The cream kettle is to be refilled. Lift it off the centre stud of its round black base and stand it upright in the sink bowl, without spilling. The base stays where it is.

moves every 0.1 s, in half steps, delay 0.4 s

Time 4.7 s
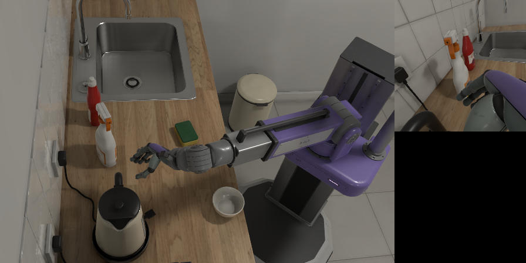C552 R483787434432568473472510596052t515514622i521581623m504581623r488582620l473583606e549758434

R446552477m500495500r500495500
R444554479498500500500i500496500m500495500r500495500l500496501
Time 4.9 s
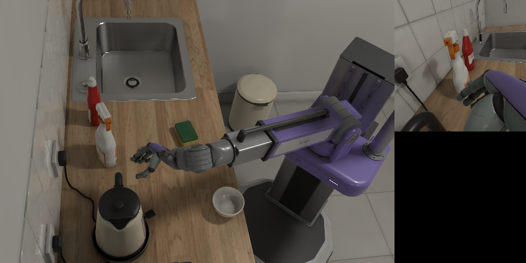C552 R483787434432568473472510596052t515514622i521581623m504581623r488582620l473583606e549758434

R445552485i500495500m500495500r500494500l500496501
R449548490t500501500i500494500m500495500r500494500l500495501
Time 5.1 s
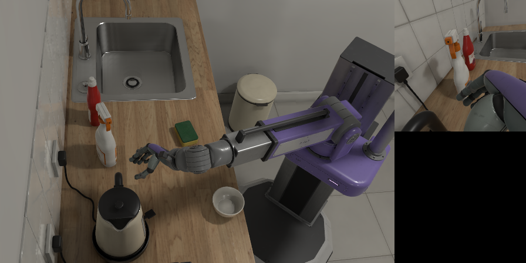C552 R482788434432568473472510596051t515515622i521581623m504580623r488581620l472582606e547759433

R462536495t500503500i500493500m500495500r500494500l500495500
R476524498t500505500i500493500m500495500r500494500l500496500
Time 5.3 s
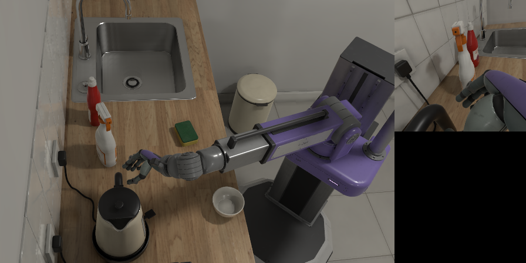C552 R476794431432568473472510596044t515518622i521578623m504576623r488578620l472579607e541764431

R490510499t500505500i500493500m500495500r500494500l500496500
Rt500505500i500493499m500495500r500494500l500494500
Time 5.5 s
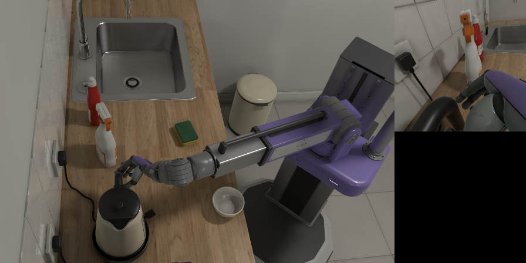C552 R469800429432568473472511596040t515519622i521575623m504573623r488574620l472576607e535768429

Rt500505500i500493499m500495500r500494500l500494500
Rt500506500m500495500r500494500l500495500
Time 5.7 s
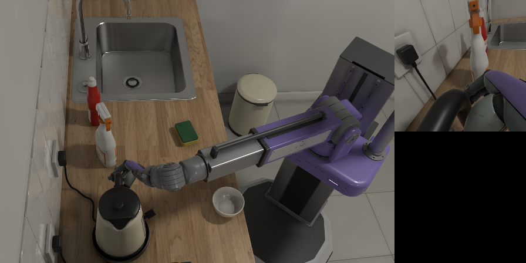C552 R465804428432568473472511595036t515520622i521571623m504570623r488570620l472573608e531772428

R500498502t499506500m500495500r500498499l500495500
Rt499506500i500498500m500495500r500499499l500495500
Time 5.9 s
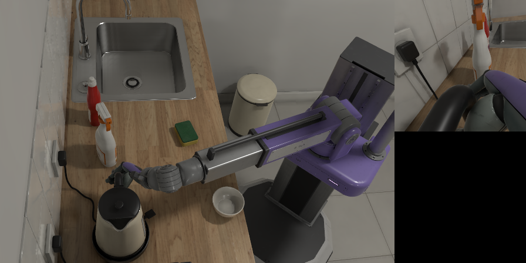C552 R463806428432568473472511595028t515523622i521566623m504567623r488566620l472570608e530773428

Rt500506500i500496499m500495500l500495500
Rt500506500i500495499m500495500l500495500
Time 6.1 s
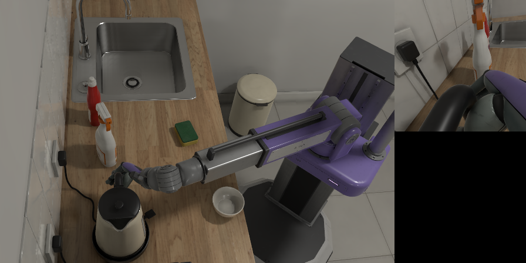C552 R463806428432568473472511595022t516526622i521562623m504564623r488563620l472566608e530773428

Rt500506500m500495500
Rt500506499i500497499m500495500l501500500
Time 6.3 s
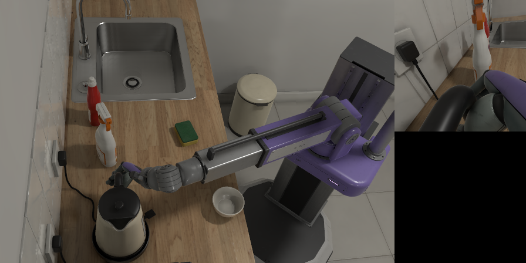C552 R463806428432568473472511595015t515530622i521560622m504561623r487561620l472563608e530773428

Rt501507497m500499499l501498500
Rt503520491i499492497m500497497r500497499
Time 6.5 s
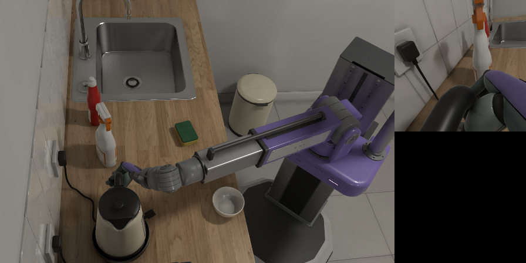C552 R463806428432568473472511595009t515533622i521558622m504557623r487562620l472560608e529773428

Rt504530483i499486494m500494496r501495498
Rt505531481i499485493m501493496r501494498l501497499
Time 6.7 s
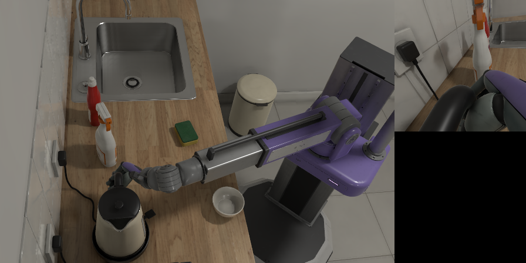C552 R463806428432568473472511595004t515536623i521555621m504554623r487562620l471558608e530773428

Rm501494497r500495498
Rt505528483i498485493l502496499
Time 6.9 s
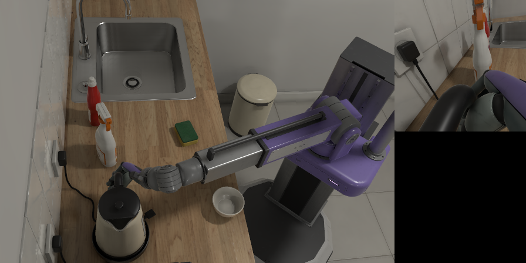C552 R463806428432568473472510595000t515538622i521553620m504552623r487562620l472559608e530773428

Rl502499500
Rt505529483m500495498
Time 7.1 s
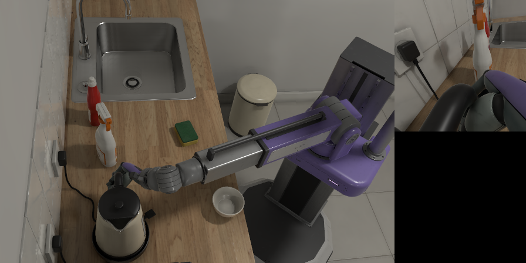C552 R463806428432568473472510596000t516542620i521551620m504550620r487562619l471559608e530773427

hold
Rr501495499l502496499
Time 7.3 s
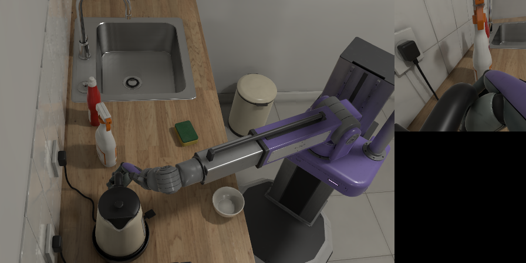C552 R463806428432568473472510596000t515544619i521551620m505549620r488562619l471560608e529773427

Rl502495499
Rm500494497l502496499
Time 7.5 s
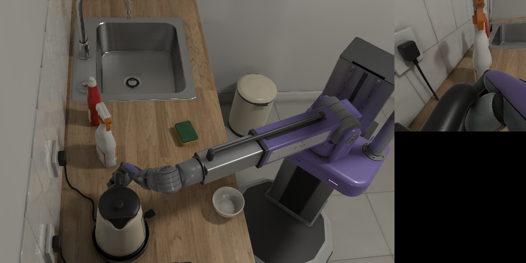C552 R463806428432568474472509596000t515543619i519552620m505548620r487562619l471561608e529773427

Rl502498500
Rr500494498
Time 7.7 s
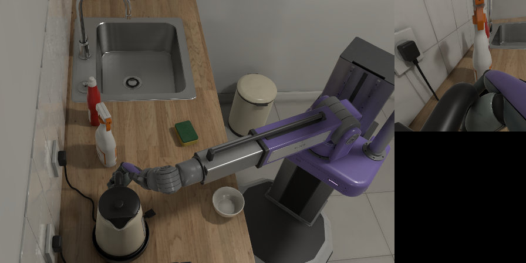C552 R463806428432568474472509596000t515544619i519552620m505549620r487562619l471561608e529773427

hold
Rl503495499
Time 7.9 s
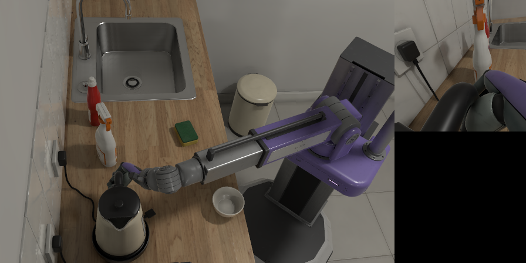C552 R463806428432568474472509596000t515544619i519552620m505549621r488562620l470561608e529773427

R502496502492500501500
R502492500484500499500
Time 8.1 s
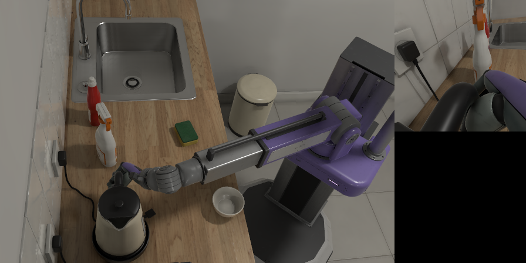C552 R463806428432568474472509596000t515544619i519552620m505548621r488562620l470561608e529773427

R502488498478500498500l503497499
R502480498476500498500
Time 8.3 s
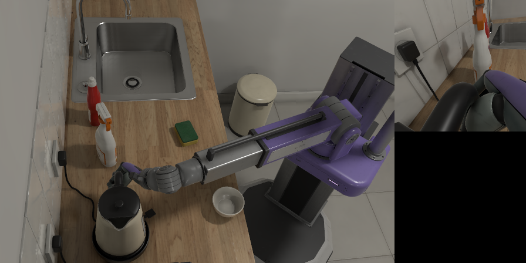C552 R463806428432568474472510596000t515544619i519552620m505548621r487562620l471561608e529773427

R504468498476500500500
R504452498478500502500t506528483m500494497l504494499
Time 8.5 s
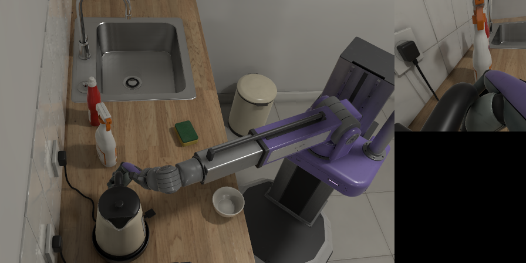C552 R463806428432568473472511596000t514544619i519552620m505548621r487562620l471561608e529773428

R504438500482500504500l504493499
R506424503486500505500t507528483m500493496l503493499
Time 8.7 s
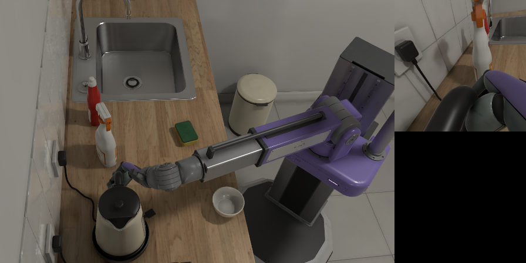C552 R463806428432567469473516595000t514543620i519551620m505549621r487564620l470564608e529772429

R506436504490500503500t508528484l502493500
R506464503r501488496
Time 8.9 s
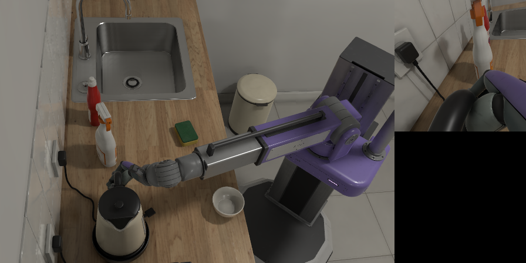C552 R463804427432565465473522594000t513543620i519551620m505550621r487567621l470568608e529770430

hold
Rt509528484l501494500
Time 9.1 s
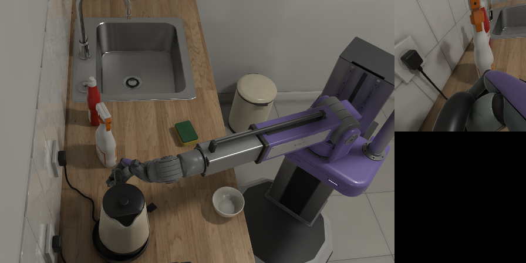C552 R463798427430561463472525593000t513543619i519550620m505550622r487568621l471571608e530766431

R504492502r500488496
Rl500493500
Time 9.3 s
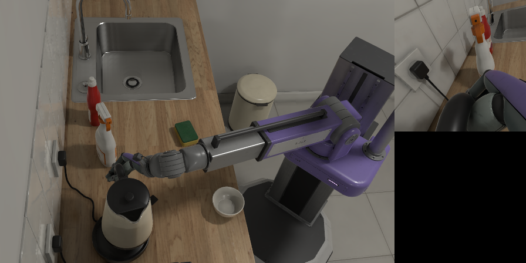C552 R463791427428559462471524593000t512543619i519550619m504550622r487568621l471572608e531761432

R505492506m501491495r500488497
R510492521490500495500t510527485r500489497l499491500
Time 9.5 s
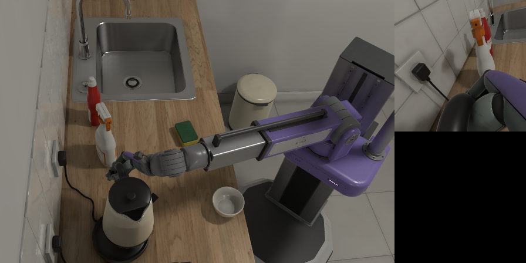C552 R463791427428558462471524593000t512543619i519550619m504551622r488569621l472573608e532761432

R518490542
R528490569488500495500t510528484
